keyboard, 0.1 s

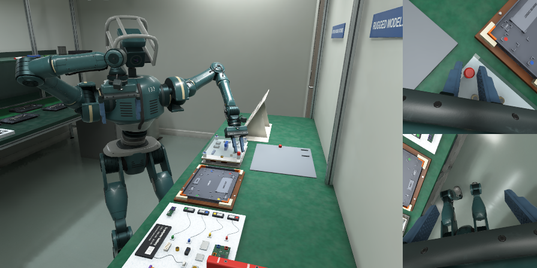R -285 271 978, 0 100 0, -89 0 -46, 110. L 193 533 1324, 14 81 -58, -97 -1 -24, 26. Base. Camera 616, 0 32 95, 100 0 0

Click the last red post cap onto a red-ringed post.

L> d10 r3 w8 i2 e1
